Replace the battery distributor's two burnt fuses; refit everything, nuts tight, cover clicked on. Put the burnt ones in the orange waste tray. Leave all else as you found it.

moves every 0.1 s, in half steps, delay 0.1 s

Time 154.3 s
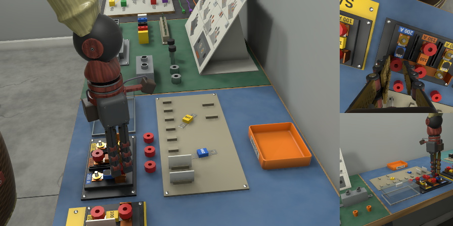C535 R468632397501600500457501590023e415472399

R498496498500388500500
R498496498500384500500
R498496498500382500500
R500496498500382500500
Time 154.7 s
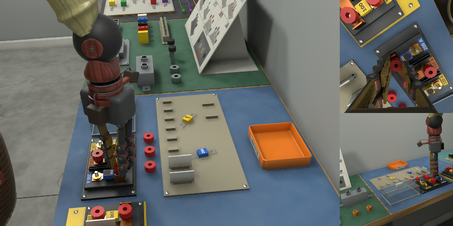C535 R468632397501600500406501534023e415472399

R500496498500382500500
R500496498500382500500
R500496498500384500500
R500496500500384500500
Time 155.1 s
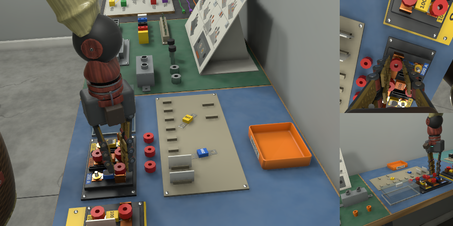C535 R468632397501600500414501448023e415472399

R500496500500382500500
R500496500500382500500
R500496500500382500500
R500496500500382500500
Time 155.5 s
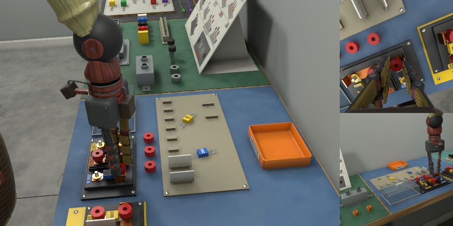C535 R468632396500600500485500401023e415472399

R500496500500382498500
R500496500500382498500
R498496500500384500500
R498496500500384500500
